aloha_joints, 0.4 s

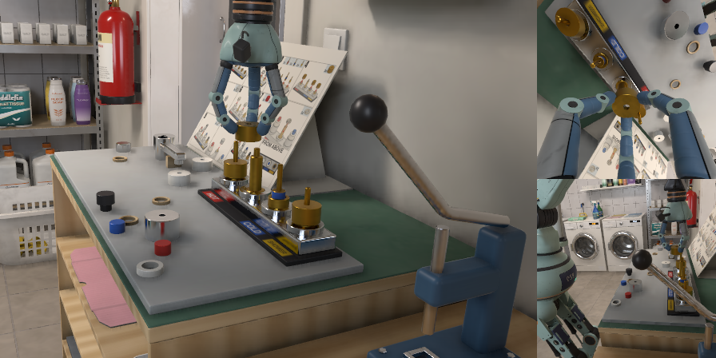R joints 11 36 74 2 62 -130, 578 -108 160, 1 0 -100, -48 88 0, 34, tips 0 -26 146, 22 13 146, -21 12 146. Torso joints 285. Base. Camera 239 -889 325, 42 86 -28, 91 -42 5
[0.184, 0.633, 1.293, 0.028, 1.085, -2.264, 0.24, 0.000, -0.026, 0.146, 0.022, 0.013, 0.146, -0.021, 0.012, 0.146, 0.285, 0.000, 0.000, 0.000]

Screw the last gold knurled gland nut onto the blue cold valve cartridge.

[0.273, 0.733, 1.132, 0.039, 1.145, -2.813, 0.13, 0.000, -0.009, 0.139, 0.001, 0.000, 0.135, -0.001, 0.001, 0.136, 0.285, 0.000, 0.000, 0.000]
